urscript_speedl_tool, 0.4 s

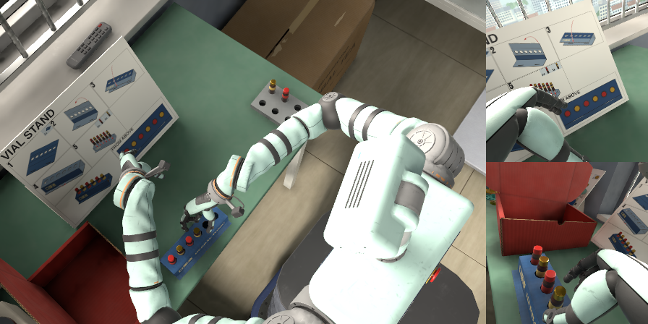R -102 1295 342, -5 87 -49, -100 -4 3, 28, tips 13 11 104, 13 67 105, 5 36 62. L -226 1216 485, 34 88 33, 77 -5 -64, 81, tips 13 11 103, 18 -89 104, 3 -89 105. Base. Camera 1367, 1 93 37, 100 -1 0

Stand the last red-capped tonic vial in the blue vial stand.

speedl(in_tool([-0.003, -0.032, -0.112, -0.07, 0.01, 0.15]), a=5) # right
rq_move(167) # right
set_thumb([0.000, 0.000, 0.000]) # right
set_index([0.000, 0.000, 0.000]) # right
set_middle([0.000, 0.000, 0.000]) # right
speedl(in_tool([-0.001, 0.000, 0.000, 0.00, 0.00, 0.00]), a=5) # left
rq_move(0) # left
set_thumb([0.000, 0.000, 0.000]) # left
set_index([0.000, 0.000, 0.000]) # left
set_middle([0.000, 0.000, 0.000]) # left
set_base([0.000, 0.000, 0.000])
